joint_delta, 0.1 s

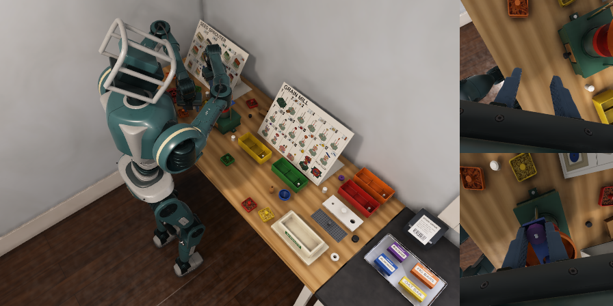R joints 89 -23 -90 39 -91 89 -19, 483 168 203, 0 0 -100, 99 -14 0, 26. L joints 102 26 -107 135 -97 91 160, 306 116 198, 19 24 -95, 78 -62 0, 43. Torso joints 487. Base. Camera -276 -902 1371, 38 48 -79, 78 -63 0

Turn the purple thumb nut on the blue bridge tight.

R500504499508501500774474 L500499500500500500501500 B500500500
